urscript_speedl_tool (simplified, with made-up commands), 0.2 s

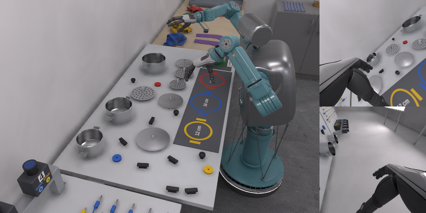R 86 614 1604, -80 59 13, -54 -59 -60, 96, tips 15 -12 123, 21 106 124, 4 106 125. L 184 660 1086, 0 100 0, 96 0 -26, 96, tips 15 12 123, 21 -106 124, 4 -106 125. Base. Camera 1796, 0 60 80, 100 0 0

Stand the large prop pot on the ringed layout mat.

right: speedl(in_tool([0.022, -0.289, 0.111, 1.08, 0.66, 1.25]), a=5)
right: rq_move(0)
right: set_thumb([0.000, 0.000, 0.000])
right: set_index([0.000, 0.000, 0.000])
right: set_middle([0.000, 0.000, 0.000])
left: speedl(in_tool([0.000, 0.000, 0.000, 0.00, 0.00, 0.00]), a=5)
left: rq_move(0)
left: set_thumb([0.000, 0.000, 0.000])
left: set_index([0.000, 0.000, 0.000])
left: set_middle([0.000, 0.000, 0.000])
set_base([0.000, 0.000, 0.00])
